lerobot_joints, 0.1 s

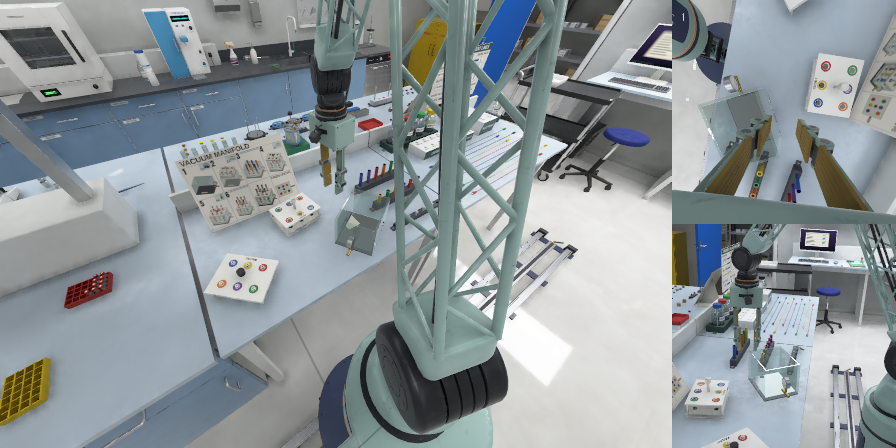R joints 17 22 122 -1 37 64, 601 -174 227, -1 -1 -100, 98 17 -1, 50. Torso joints 159. Base. Head -33 48. Camera 47 167 727, 57 -36 -74, -54 -84 0
{"j1.pos": 16.5, "j2.pos": 21.5, "j3.pos": 121.7, "j4.pos": -1.2, "j5.pos": 37.1, "j6.pos": 64.5, "grip.pos": 29, "t1.pos": 158.7, "forward.pos": 0.0, "left.pos": 0.0, "turn_left.pos": 0.0, "pan.pos": -32.5, "tilt.pos": 47.8}

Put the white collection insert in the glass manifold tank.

{"j1.pos": 14.1, "j2.pos": 22.8, "j3.pos": 120.3, "j4.pos": 0.4, "j5.pos": 36.8, "j6.pos": 48.1, "grip.pos": 29, "t1.pos": 158.6, "forward.pos": 0.0, "left.pos": -0.1, "turn_left.pos": 0.0, "pan.pos": -32.5, "tilt.pos": 47.8}
